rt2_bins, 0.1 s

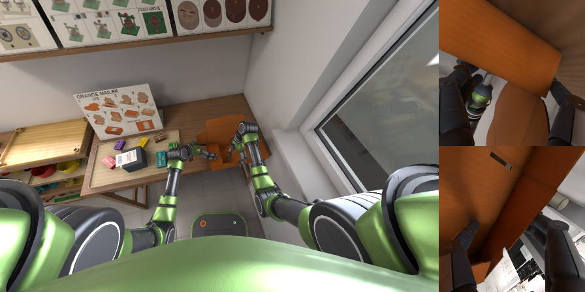R 445 -125 868, -54 -8 -84, -58 -69 44, 66, tips 0 -64 146, 12 19 147, -12 20 147. L 518 32 884, 16 -82 -55, 85 39 -34, 103, tips 0 63 145, 12 -59 146, -12 -56 147. Base. Head -2 60. Camera 96 -2 1665, 50 -2 -87, -3 -100 0

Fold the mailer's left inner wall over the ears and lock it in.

0 128 128 128 128 128 128 100 128 128 128 128 128 128 128 128 128 130 129 127 139 124 134 74 128 128 128 128 128 128 128 128 128 128 128 128 128 128
